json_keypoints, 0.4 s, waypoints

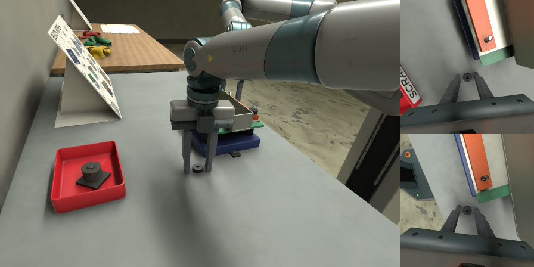R 473 -194 814, 0 0 -100, 98 -21 0, 42. L 642 134 815, 0 0 -100, -100 -3 0, 42. Base. Camera 736 568 1175, -18 -84 -51, -98 17 7
{"right": {"points": [473.1, -194.3, 934.2, 442.4, -187.7, 814.3, 503.3, -200.7, 814.2]}, "left": {"points": [642.4, 134.2, 935.3, 611.3, 133.5, 815.3, 673.4, 135.4, 815.3]}, "base": [0.0, 0.0, 0.000]}

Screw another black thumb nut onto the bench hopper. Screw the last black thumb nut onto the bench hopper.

{"right": {"points": [473.3, -194.5, 934.1, 456.3, -190.8, 814.1, 489.8, -197.9, 814.0]}, "left": {"points": [642.1, 134.2, 935.1, 625.5, 133.9, 815.1, 659.6, 135.1, 815.2]}, "base": [-0.2, -0.1, 0.000]}
